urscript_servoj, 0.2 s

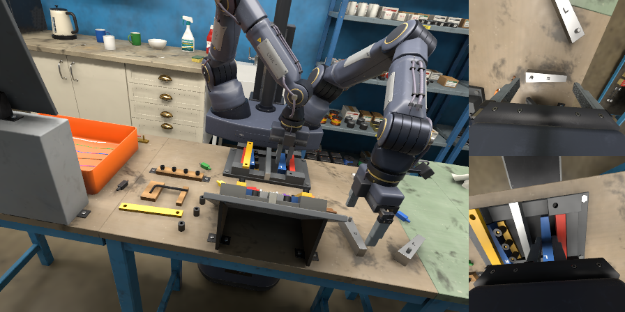R joints -34 50 12 105 -34 46 74, 347 74 43, 0 0 -100, 4 100 0, 20. L joints 9 51 14 66 -33 67 -69, 601 244 70, 0 0 -100, 99 12 0, 110. Torso joints 580. Base. Camera 1085 -26 487, -85 -6 -52, -14 99 10
servoj([-0.5952, 0.8778, 0.2148, 1.8257, -0.6018, 0.8012, 1.2980]) # right
rq_move(208) # right
servoj([0.1603, 0.8921, 0.2377, 1.1605, -0.5824, 1.1671, -1.2074]) # left
rq_move(0) # left
set_torso([0.580])
set_base([0.000, 0.000, 0.0000])

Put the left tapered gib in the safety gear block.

servoj([-0.5930, 0.8787, 0.2156, 1.8265, -0.6033, 0.8005, 1.2939]) # right
rq_move(173) # right
